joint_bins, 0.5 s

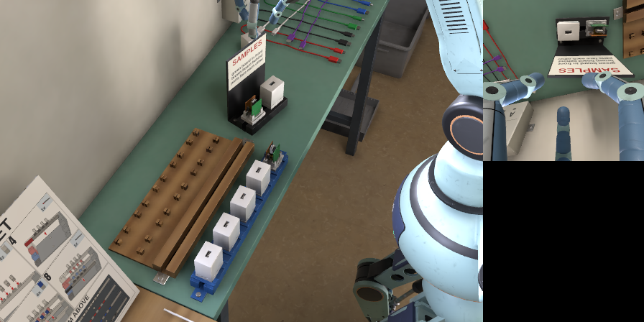R joints 29 18 98 1 55 -60, 430 -249 220, 3 -7 -100, 86 51 -1, 52, tips 0 -35 146, 30 17 147, -29 17 146. Torso joints 292. Base. Camera 215 805 1031, 15 -63 -76, -97 -23 0

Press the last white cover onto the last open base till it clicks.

154 170 69 127 143 51 95 128 128 128 128 128 128 128 128 128 128 128 128 128
